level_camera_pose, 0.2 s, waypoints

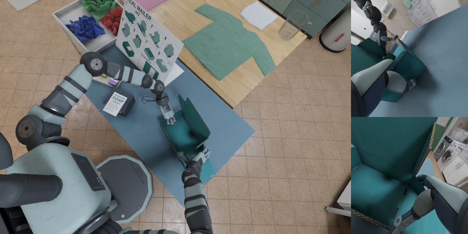R 132 899 132, -30 88 37, 90 14 40, 81, tips 13 -31 88, 18 110 89, 3 111 91, -11 111 88. L 10 942 314, 9 99 -13, -48 16 86, 4, tips 14 -37 101, 17 -53 104, 4 -54 103, -10 -54 101. Base. Camera 1814, 5 94 33, 100 -6 0
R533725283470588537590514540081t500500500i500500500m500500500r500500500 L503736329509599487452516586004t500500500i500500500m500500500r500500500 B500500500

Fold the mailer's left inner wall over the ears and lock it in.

R535725283468588536589514544081t501500501i500496503m500499501r500499501 L502740329508599487451515586000t503477487i500512496m500503499r500501499
